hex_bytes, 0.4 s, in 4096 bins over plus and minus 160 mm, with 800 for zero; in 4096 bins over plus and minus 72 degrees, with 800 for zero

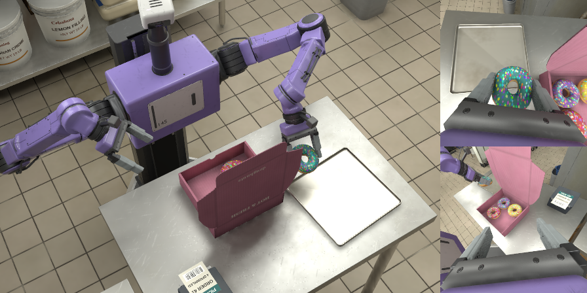R -238 1267 883, 76 63 -14, -17 -1 -99, 94. L 229 1425 970, 25 80 -55, -93 4 -37, 75. Base. Camera 2440, -2 81 58, 100 2 0

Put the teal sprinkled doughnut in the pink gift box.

800800800800800800000749C796D77617338DF33C800800800
